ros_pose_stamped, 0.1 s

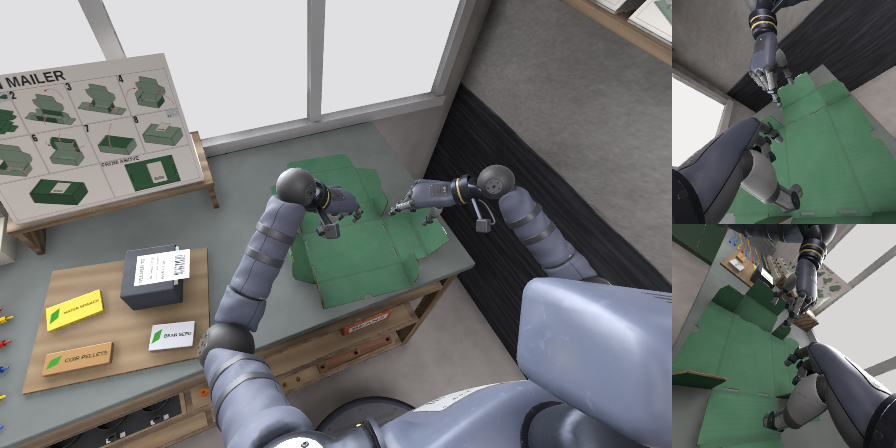R 549 -153 115, 20 17 -96, 35 91 23, 53, tips 15 0 125, 15 94 125, 6 43 74, -10 40 66, -21 39 60. L 549 32 130, 6 -1 -100, -29 96 -2, 47, tips 15 -6 120, 15 -92 124, 6 -43 74, -10 -40 66, -22 -39 59. Base. Camera 93 216 810, 55 -21 -81, -27 -96 7
right_pose: {position: {x: 0.5486, y: -0.1525, z: 0.1146}, orientation: {x: 0.188, y: 0.973, z: 0.104, w: 0.082}}
right_gripper: {position: 0.0533}
right_thumb: {thumb_x: 0.0147, thumb_y: 0.0004, thumb_z: 0.1247}
right_index: {index_x: 0.0151, index_y: 0.0938, index_z: 0.1254}
right_middle: {middle_x: 0.0062, middle_y: 0.0435, middle_z: 0.0741}
right_ring: {ring_x: -0.0096, ring_y: 0.0398, ring_z: 0.0658}
right_little: {little_x: -0.0215, little_y: 0.0391, little_z: 0.0597}
left_pose: {position: {x: 0.5493, y: 0.0323, z: 0.1302}, orientation: {x: -0.146, y: 0.989, z: -0.008, w: 0.029}}
left_gripper: {position: 0.0469}
left_thumb: {thumb_x: 0.0154, thumb_y: -0.0058, thumb_z: 0.1204}
left_index: {index_x: 0.0147, index_y: -0.0922, index_z: 0.1241}
left_middle: {middle_x: 0.0065, middle_y: -0.0433, middle_z: 0.0743}
left_ring: {ring_x: -0.0097, ring_y: -0.0399, ring_z: 0.0660}
left_little: {little_x: -0.0217, little_y: -0.0395, little_z: 0.0592}
base: {forward: 0.0000, left: 0.0000, turn_left: 0.000}

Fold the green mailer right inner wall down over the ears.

right_pose: {position: {x: 0.5436, y: -0.2066, z: 0.1123}, orientation: {x: 0.181, y: 0.961, z: 0.166, w: 0.127}}
right_gripper: {position: 0.0437}
right_thumb: {thumb_x: 0.0157, thumb_y: 0.0084, thumb_z: 0.1167}
right_index: {index_x: 0.0152, index_y: 0.0868, index_z: 0.1204}
right_middle: {middle_x: 0.0055, middle_y: 0.0435, middle_z: 0.0742}
right_ring: {ring_x: -0.0096, ring_y: 0.0398, ring_z: 0.0659}
right_little: {little_x: -0.0215, little_y: 0.0391, little_z: 0.0600}
left_pose: {position: {x: 0.5523, y: 0.0107, z: 0.0990}, orientation: {x: -0.146, y: 0.989, z: 0.002, w: 0.008}}
left_gripper: {position: 0.0515}
left_thumb: {thumb_x: 0.0154, thumb_y: -0.0018, thumb_z: 0.1244}
left_index: {index_x: 0.0147, index_y: -0.0912, index_z: 0.1251}
left_middle: {middle_x: 0.0065, middle_y: -0.0434, middle_z: 0.0749}
left_ring: {ring_x: -0.0098, ring_y: -0.0399, ring_z: 0.0655}
left_little: {little_x: -0.0216, little_y: -0.0395, little_z: 0.0593}
base: {forward: -0.0001, left: 0.0000, turn_left: 0.000}
